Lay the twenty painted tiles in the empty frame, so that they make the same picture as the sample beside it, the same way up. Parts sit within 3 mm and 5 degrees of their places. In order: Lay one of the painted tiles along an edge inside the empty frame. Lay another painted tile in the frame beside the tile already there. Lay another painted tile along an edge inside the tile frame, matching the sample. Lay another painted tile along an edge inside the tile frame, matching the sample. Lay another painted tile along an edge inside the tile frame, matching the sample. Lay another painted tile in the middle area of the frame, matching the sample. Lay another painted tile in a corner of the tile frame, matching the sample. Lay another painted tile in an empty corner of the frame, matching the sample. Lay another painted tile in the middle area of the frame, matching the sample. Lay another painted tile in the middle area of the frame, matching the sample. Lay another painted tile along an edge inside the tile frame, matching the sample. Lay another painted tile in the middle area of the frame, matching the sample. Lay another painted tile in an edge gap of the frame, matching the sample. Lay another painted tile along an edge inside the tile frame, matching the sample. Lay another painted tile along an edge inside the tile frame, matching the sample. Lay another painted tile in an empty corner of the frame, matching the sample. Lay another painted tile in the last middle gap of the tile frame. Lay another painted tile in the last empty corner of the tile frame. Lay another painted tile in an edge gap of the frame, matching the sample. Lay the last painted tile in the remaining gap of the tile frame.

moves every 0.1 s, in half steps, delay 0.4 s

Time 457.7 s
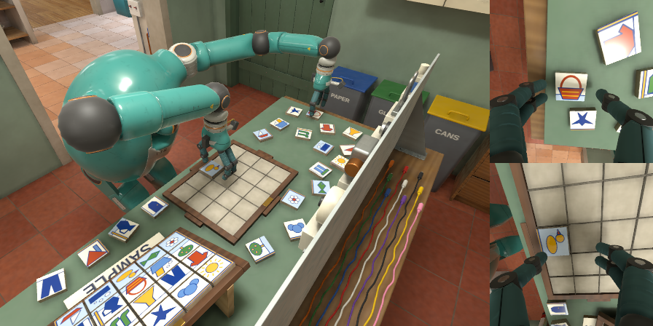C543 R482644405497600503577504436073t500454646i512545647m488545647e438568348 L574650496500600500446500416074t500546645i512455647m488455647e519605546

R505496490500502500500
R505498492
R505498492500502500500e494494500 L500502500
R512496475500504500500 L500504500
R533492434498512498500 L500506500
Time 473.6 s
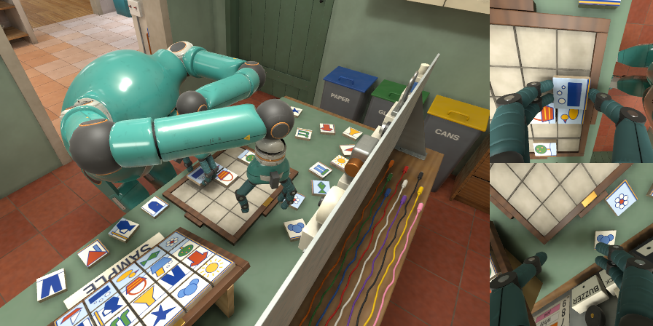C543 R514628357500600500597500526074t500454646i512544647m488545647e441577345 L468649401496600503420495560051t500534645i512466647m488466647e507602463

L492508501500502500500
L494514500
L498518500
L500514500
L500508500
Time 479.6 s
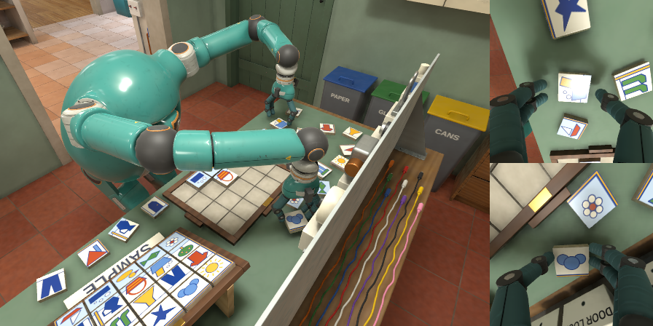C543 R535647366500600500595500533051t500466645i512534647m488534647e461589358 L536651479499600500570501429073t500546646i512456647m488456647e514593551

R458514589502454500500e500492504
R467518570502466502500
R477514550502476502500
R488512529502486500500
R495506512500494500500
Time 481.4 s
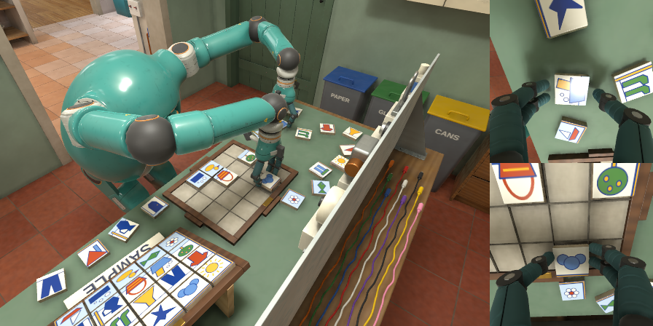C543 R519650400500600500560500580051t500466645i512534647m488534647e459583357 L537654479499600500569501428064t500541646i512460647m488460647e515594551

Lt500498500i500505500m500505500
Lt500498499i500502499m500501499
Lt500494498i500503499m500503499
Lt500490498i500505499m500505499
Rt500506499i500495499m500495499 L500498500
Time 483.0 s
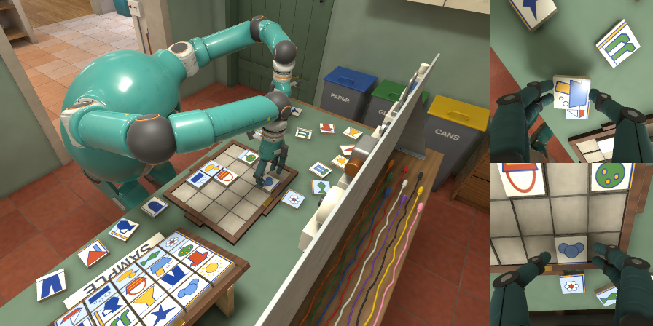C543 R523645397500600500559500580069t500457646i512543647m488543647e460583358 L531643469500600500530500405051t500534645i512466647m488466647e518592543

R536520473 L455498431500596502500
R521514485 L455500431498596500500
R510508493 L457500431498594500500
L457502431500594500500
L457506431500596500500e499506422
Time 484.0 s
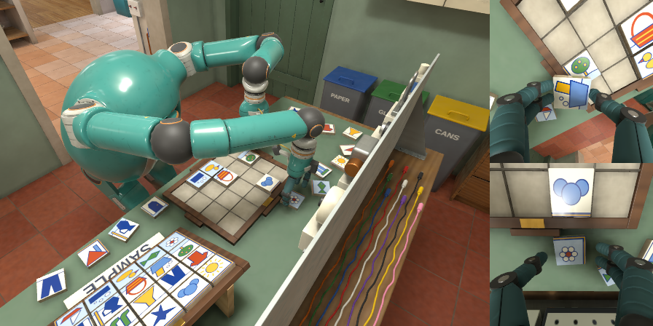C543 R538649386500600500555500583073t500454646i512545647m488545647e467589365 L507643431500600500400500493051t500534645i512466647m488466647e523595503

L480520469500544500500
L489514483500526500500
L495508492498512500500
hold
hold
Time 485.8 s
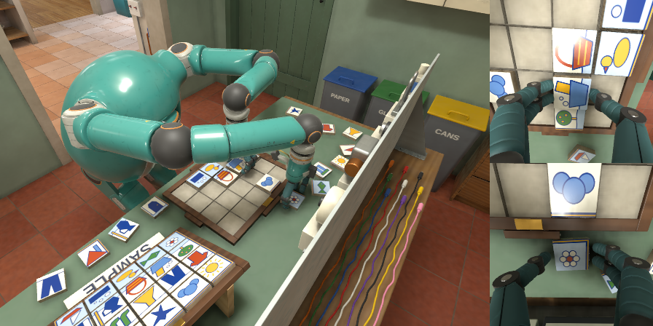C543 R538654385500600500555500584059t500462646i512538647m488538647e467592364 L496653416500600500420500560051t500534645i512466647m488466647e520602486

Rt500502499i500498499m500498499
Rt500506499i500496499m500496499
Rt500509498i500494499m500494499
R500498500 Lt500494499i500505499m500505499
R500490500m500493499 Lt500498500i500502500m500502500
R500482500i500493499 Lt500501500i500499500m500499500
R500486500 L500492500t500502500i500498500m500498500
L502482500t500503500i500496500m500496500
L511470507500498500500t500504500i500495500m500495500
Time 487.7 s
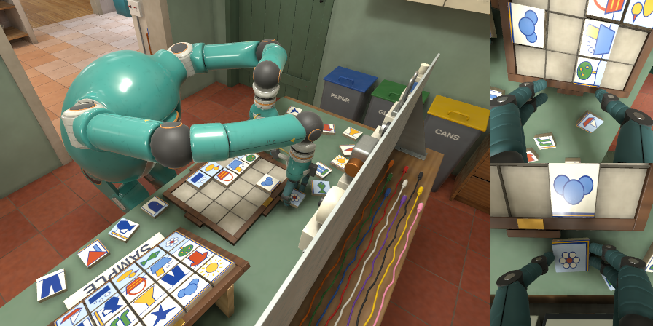C543 R538651386500600500555500584051t500466645i512534647m488534647e466590364 L522642431500600500412500548073t500546646i512455647m488455647e524598507

R430482583502504500500 L552500532502492498500
R426490589502504500500e486472499 L529500518502496498500
R424496589504504500500e490476503 L513498507500498500500
R424504587e494480506 L504498502
R426510587502502500500e501482514
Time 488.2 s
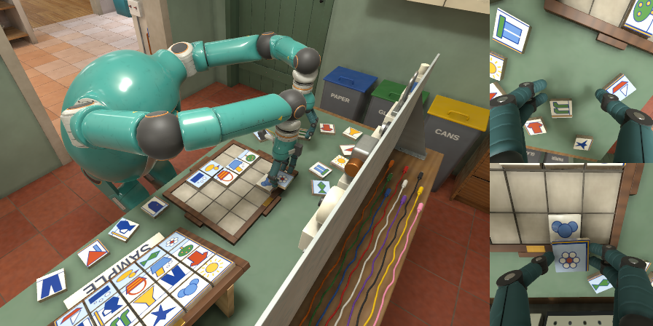C543 R525643400501600501555499583051t500466645i512534647m488534647e461581361 L547641447500600500406500535073t500546646i512455647m488455647e524597517

R430512585502504500500e508482524 L500500500
R437516577504504500500e510488523
R452516557e510492521
R467516540
R481510521
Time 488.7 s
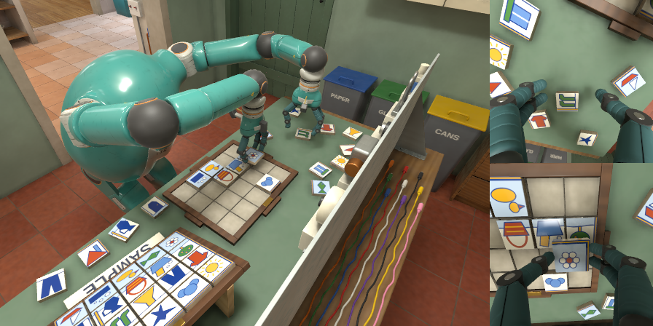C543 R505644425503600502558497581051t500466645i512534647m488534647e460575364 L550640449500600500406500534073t500546646i512455647m488455647e524597518

R491506511
hold
hold
hold
hold
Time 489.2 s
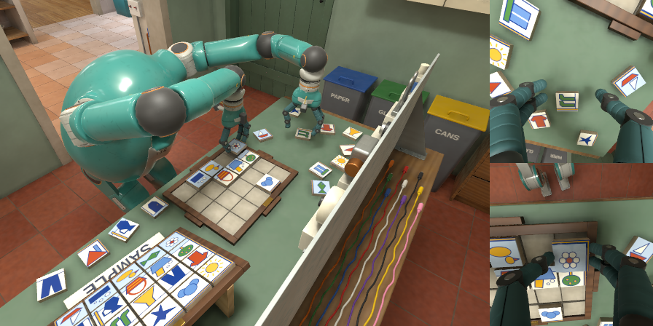C543 R495647437503600504559495580051t500466645i512534647m488534647e462574368 L550640449500600500406500534073t500546646i512455647m488455647e524597518

hold
R500502500
R500506500
R500512500
R500516500
R500514500
R500508500
hold
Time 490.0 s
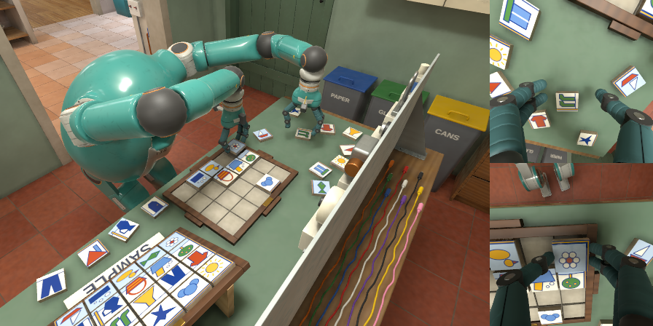C543 R495648437503600504559495580051t500466645i512534647m488534647e463574368 L550640449500600500406500534073t500546646i512455647m488455647e524597518

hold
hold
Rt500504500i500497500m500497500
R500498500t500501500i500499500m500499500
R500494500t500499500i500502500m500502500
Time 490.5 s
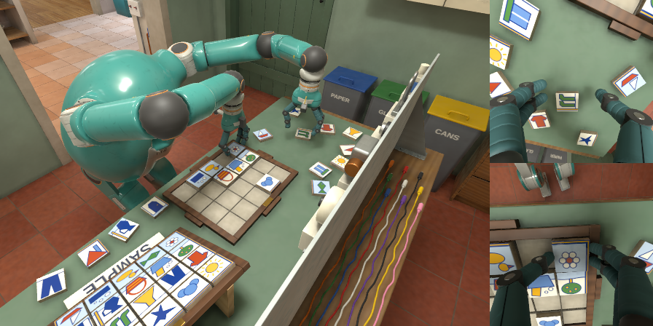C543 R495651437503600504559495580051t500466645i512534647m488534647e463576368 L550640449500600500406500534073t500546646i512455647m488455647e524597518

R500490500t500497500i500503500m500503500
R500486500498502500500t500496500i500504500m500504500
R500480500496502502500t500492500i500508500m500508500
R500470500494500504500t500491500i500508500m500509500
R500464500494500504500
R500476500m500503500
R500492500i500502500
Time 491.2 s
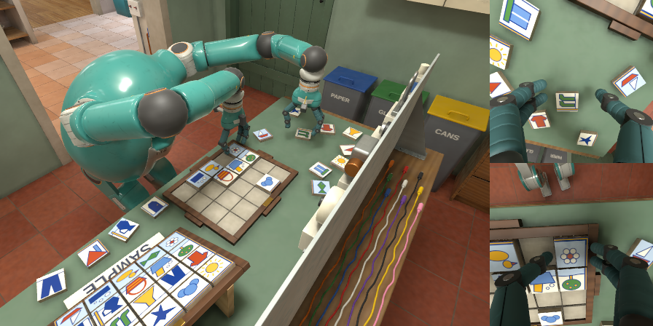C543 R495648437502600503560497580061t500461646i512539647m488539647e463574369 L550640449500600500406500534073t500546646i512455647m488455647e524597518

hold
hold
B500502496
B501506484
B502513468
B503519453
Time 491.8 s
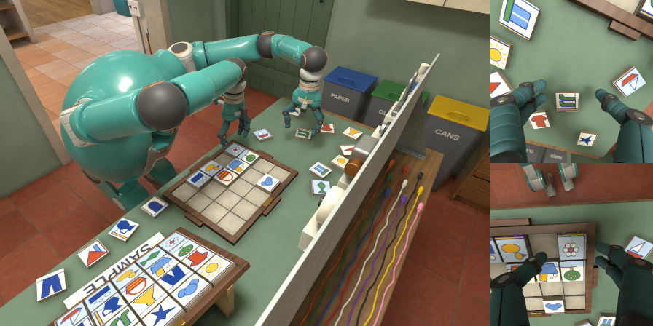C543 R495643437500600500560500580074t500454646i512545647m488545647e463572370 L550640449500600500406500534073t500546646i512455647m488455647e524597518

B504524442
B505527435
B505528432
B505527434
B504524441
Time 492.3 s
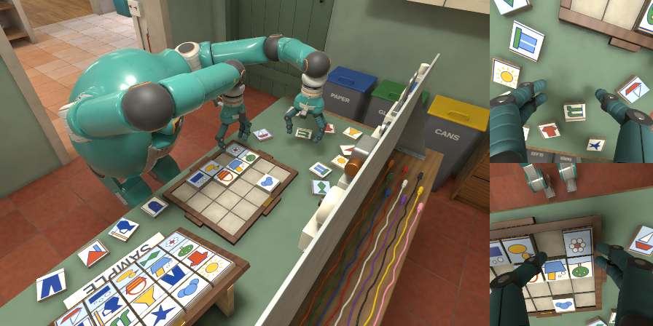C543 R494643431500600500570500571074t500454646i512545647m488545647e453572370 L551640436500600500411500546073t500546646i512455647m488455647e534597507

B503519452
B502513466
B501507483
hold
hold
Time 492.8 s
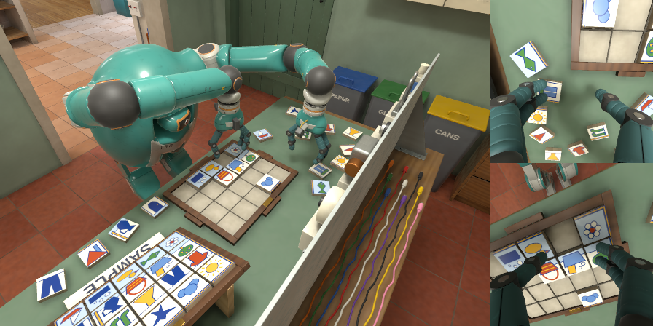C543 R491643422500600500585500553074t500454646i512545647m488545647e437572372 L547640413500600500425500566073t500546646i512455647m488455647e548597487

R500500500
hold
hold
R507500510500490500500 L503500512500498500500
R515498521500476500500 L506500528500494500500
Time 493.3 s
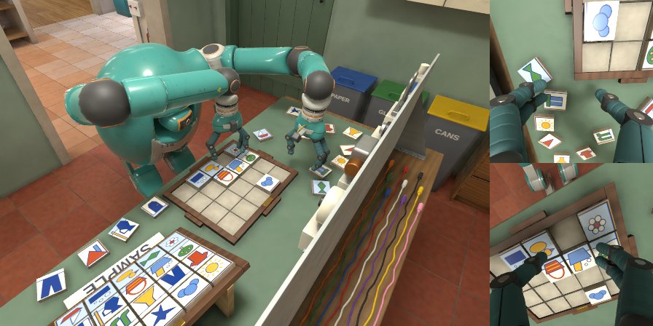C543 R490643421500600500586500551074t500454646i512545647m488545647e435572372 L546640410500600500427500568073t500546646i512455647m488455647e549597484

R529496538500458500500 L510502553500488500500
R540498555500440500500 L515504575500482500500
R551500571500424500500e564518554 L519506595500476500500
R560502580500412500500e569520567 L522508609500474500500
R564506586500406498500e569526575 L522514617500472500500
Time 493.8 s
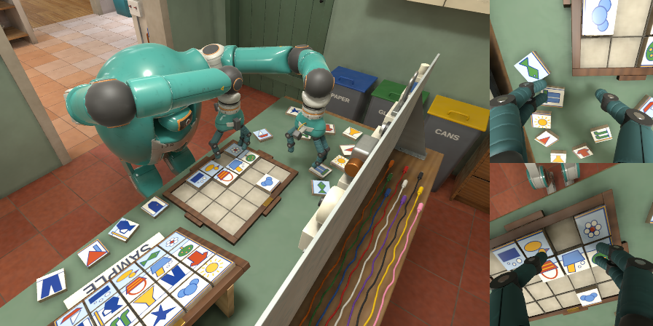C543 R494642425500600500576500565074t500454646i512545647m488545647e440574375 L547640416500600500423500564073t500546646i512455647m488455647e551597490

R562512586500406498500e563534576 L522520617500472502500
R558516580500410498500e558534580 L519522607500474502500
R553520572500418498500 L519526597502476500500
R542520555502436498500 L515528575502482500500
R529520538502456500500 L510524551500488500500
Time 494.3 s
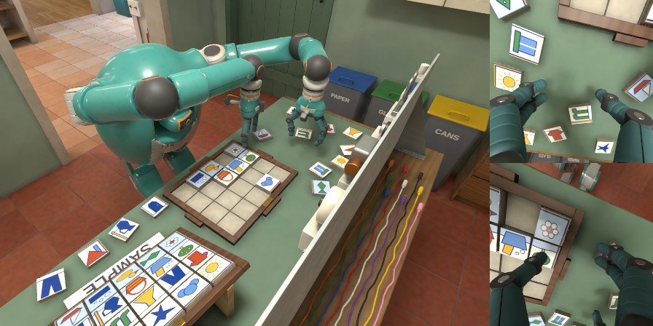C543 R510644447500600500505500600074t500454646i512545647m488545647e458581394 L553644446500600499410500544073t500546646i512455647m488455647e553596521

R515514521500474500500 L506516528500494500500
R507508510500488498500 L503510514
hold
L500502500500498500500
R500500500500500500500
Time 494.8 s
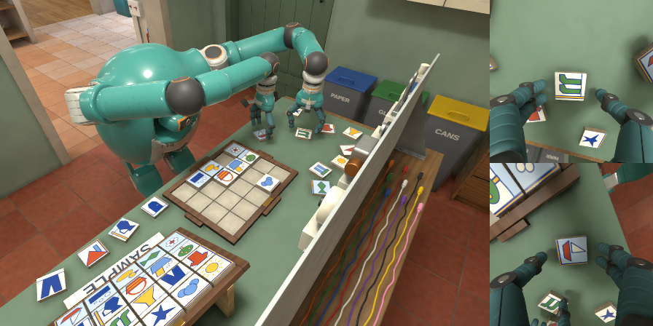C543 R520649461499600500454500589074t500454646i512545647m488545647e467589408 L557650464500600499404501530073t500546646i512455647m488455647e548595539

hold
R500500500
hold
hold
R500510496t500505500i500495500m500495500
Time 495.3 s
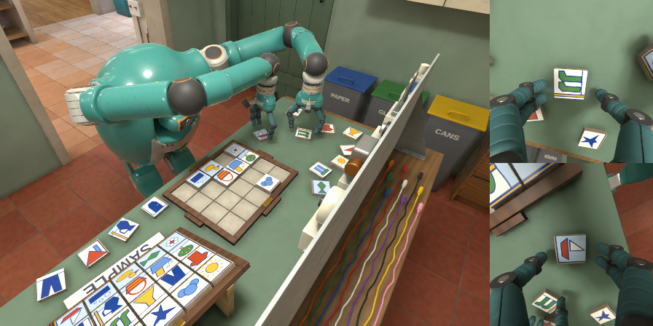C543 R520649461500600500452500588074t500454646i512545647m488545647e467589409 L557651465500600500404500529073t500546646i512455647m488455647e548595540

R500520496
R500522496
R500520498t500505500i500495500m500495500
R500514500t500505500i500495500m500495500
R500508502t500505500i500495500m500495500
Rt500505500i500495500m500495500
R500500500t500505500i500495500m500495500
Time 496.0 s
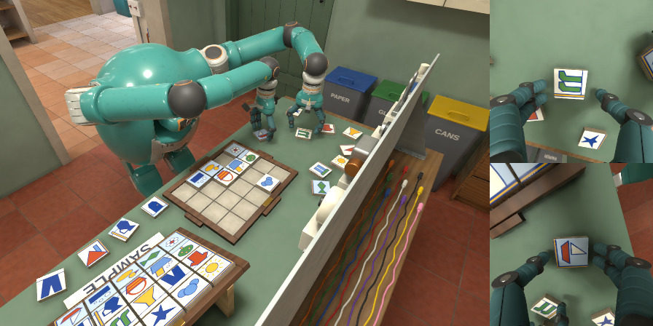C543 R520653460500600500452500588065t500459646i512541647m488540647e467591408 L557651464500600500404500529073t500546646i512455647m488455647e548595540

Rt500505500i500495500m500495500
Rt500502500i500499500m500499500
Rt500505499i500497499m500497499
R500498500t500509498i500494499m500494499
R500490500
R498480498500502500500t500509498i500493499m500493499e496482500
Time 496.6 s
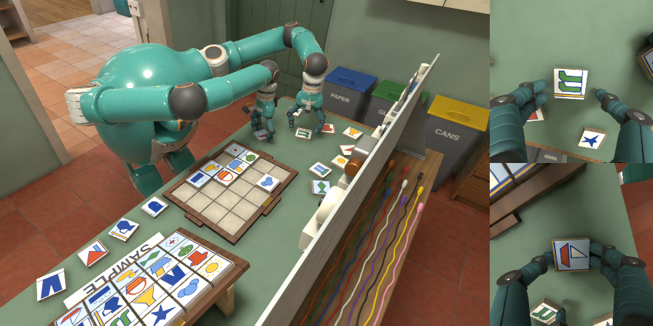C543 R520654460500600500452500588052t500465646i512534647m488534647e467592408 L557651464500600500404500529073t500546646i512455647m488455647e548595540

R491470491500510500500
R483462479500522500500 L500500500
R467462460500542502500 L500500500
R452466443500562502500e464466436
R439476428500580502500e448462421
R430482417500592504500e436460416
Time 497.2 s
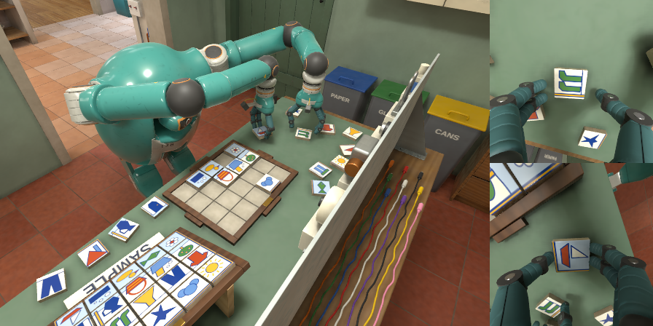C543 R518648458500600500460500591051t500466645i512534647m488534647e465587405 L557651465500600500404500529073t500546646i512455647m488455647e548594540

R426486411500598504500e428464417
R426494411500598504500e420468421
R426498413500598504500e417472430
R426500413498598506500e411474436
R426500411498598506500e408480442
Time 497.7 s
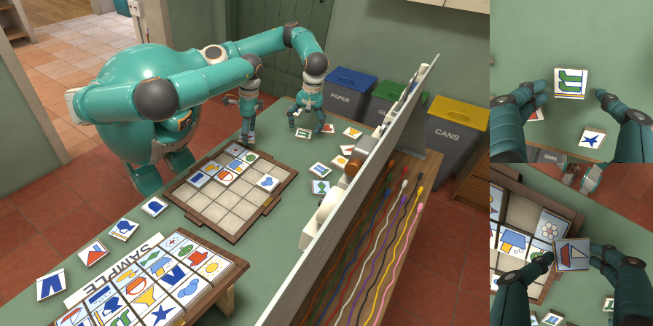C543 R503642440499600501525500597051t500466645i512534647m488534647e454579389 L557650464500600499404500529073t500546646i512455647m488455647e548595540

R426504411498598504500e402484449
R426508413498598504500e399488455
R426510413498598506500e399492463
R430512419496592506500
R439516426496584504500
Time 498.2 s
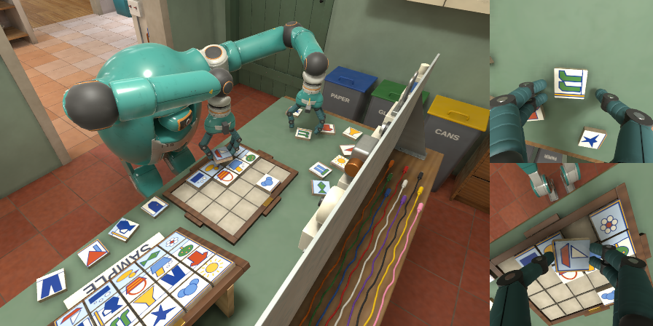C543 R480642414498600502596501529051t500466645i512534647m488534647e425571366 L557651465500600500404500529073t500546646i512455647m488455647e548595540

R452518441498566504500
R465516460498546504500
R482510477498526502500
R493506490498510502500
R498502498
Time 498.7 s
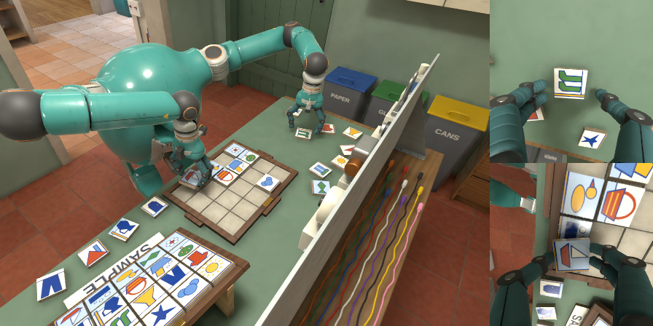C543 R463646393496600504587505451051t500466645i512534647m488534647e400572358 L557651464500600500404500529073t500546646i512455647m488455647e548595540

R500500500500500500500
hold
hold
hold
R500502500 L501508492500502500500t500495500i500505500m500505500
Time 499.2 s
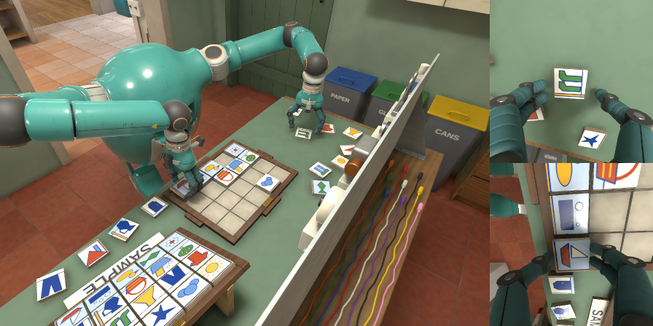C543 R460648390496600503580506441051t500466645i512534647m488534647e397573357 L557651465500600500404500529073t500546646i512455647m488455647e548595540

R502506502 L501516486500504500500
R502514502 L501520490t500495500i500505500m500505500
R500516500 L500520496t500495500i500505500m500505500
R498512500e502498502 L500514500t500495500i500505500m500505500
R500508500 L500508502t500495500i500505500m500505500
Lt500495500i500505500m500505500
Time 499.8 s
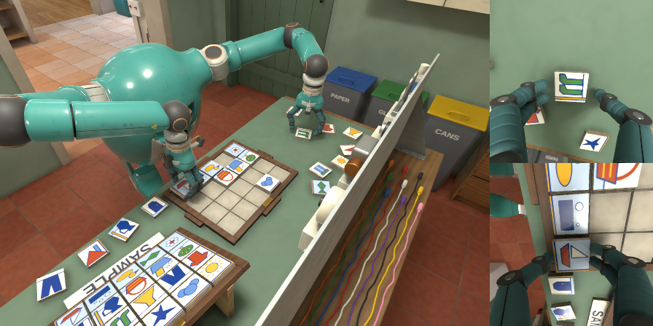C543 R460648390496600503580505441051t500466645i512534647m488534647e397573357 L557652463500600500405500530067t500543646i512458647m488458647e549595538

R500500500 Lt500495500i500505500m500505500
Lt500499500i500505500m500505500
Lt500498500i500501500m500501500
Lt500494499i500503499m500503499
Lt500490498i500505499m500505499
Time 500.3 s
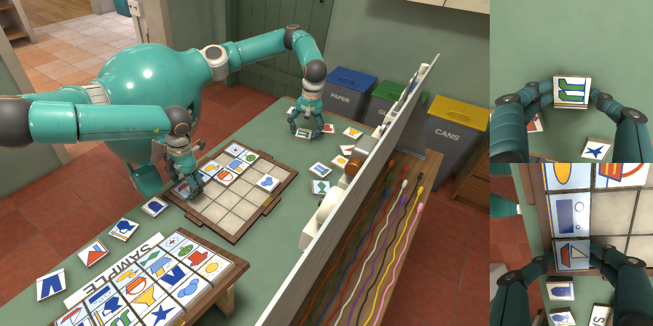C543 R460651390496600503580505441051t500466645i512534647m488534647e398573357 L557655463500600500405500530053t500535646i512465647m488465647e549597538

Rt500506499i500495499m500494499 L500498500t500491498
Rt500502500i500498500m500498500 L500490500t500491498i500507499m500507499
R500498500t500499500i500501500m500501500 L498478498500498500500
R500492500t500498500i500502500m500502500 L491466489500490500500
R498484498500502500500t500497500i500504500m500504500 L480458477500476500500
R491476491500508500500t500496500i500505500m500505500 L465460456500456500500
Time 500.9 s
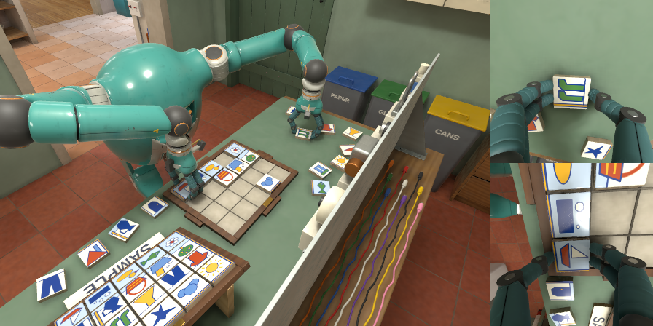C543 R460651390496600503580505441051t500466646i512534647m488534647e398573357 L557655463500600500405500530051t500534645i512466647m488466647e549596538

R483472479498516500500t500490500i500509500m500509500 L448466437500438500500e516494435
R467474462498530500500 L434474420500422500500e514486415
R454478449498542500500 L428480411500412502500e505466405
R439482434498552500500 L423486407500406502500e499464400
R428486423496562502500 L423490407500402500500e495476398
